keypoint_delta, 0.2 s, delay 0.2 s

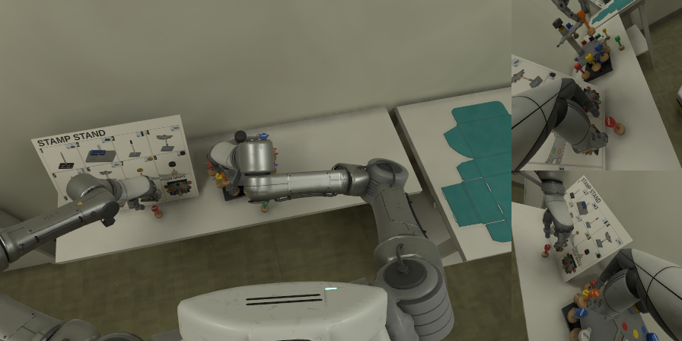R -89 926 448, 2 100 0, -77 1 64, 6, tips 16 35 134, 17 66 135, 7 49 67, -11 46 60. L -330 1056 411, 0 100 0, -83 0 -56, 19, tips 15 -26 134, 16 -75 136, 6 -46 80, -11 -44 71. Base. Camera 1144, 0 90 44, 100 0 0

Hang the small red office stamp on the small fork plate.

R476509540492500506500500496t500511497i501489497m500500501r500500500 L501500501503499502496500497t500501500i500500500m500500500r500500500 B500500500
